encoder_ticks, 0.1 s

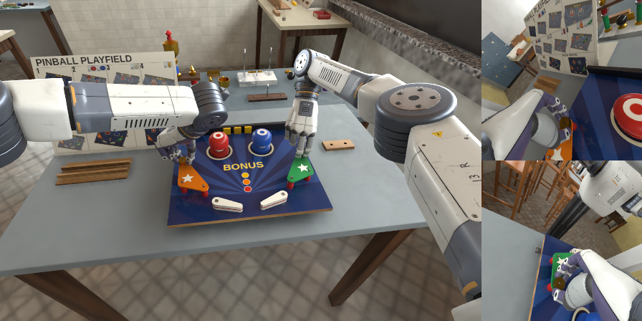R joints 92 17 -110 29 128 -115 -146, 609 -242 891, -2 1 -100, -94 35 3, 17, tips 15 29 124, 24 61 125, 6 62 125, -10 40 60, -21 40 53. L joints 101 13 -110 83 73 -96 128, 610 88 894, 1 0 -100, -52 -86 0, 17, tips 15 -29 124, 25 -61 126, 6 -62 125, -10 -40 59, -21 -40 53. Torso joints 615. Base. Head -7 44. Camera 131 -10 1331, 72 -9 -69, -12 -99 0
3092,2241,802,2374,3510,736,387,17,15,29,124,24,61,125,6,62,125,-10,40,60,-21,40,53,3196,2193,793,2992,2883,950,3505,17,15,-29,124,25,-61,126,6,-62,125,-10,-40,59,-21,-40,53,615,0,0,2048,1968,2546

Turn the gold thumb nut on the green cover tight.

3093,2306,835,2449,3560,818,575,2,17,47,118,22,52,122,6,53,121,-10,41,58,-21,41,51,3216,2240,775,3073,2828,1042,3394,2,17,-44,120,22,-52,123,6,-56,123,-10,-41,57,-21,-41,52,615,0,0,2048,1966,2545
